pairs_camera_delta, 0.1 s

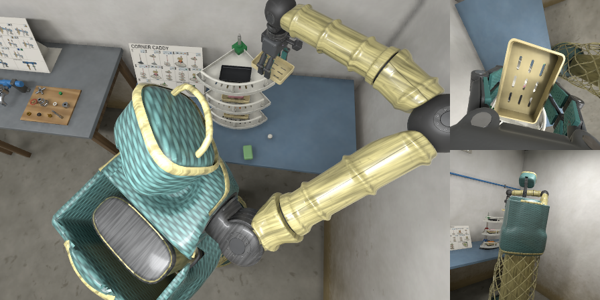R 175 -314 898, 9 33 94, -67 72 -19, 85. Base. Camera 1297, -6 -35 -94

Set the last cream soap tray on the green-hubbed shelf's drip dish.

position x=-46 y=-24 z=+11 rotation rx=-0.3 ry=-4.6 rz=-11.6 grip=-6 | base forward=+0 left=+0 turn_left=+0.0
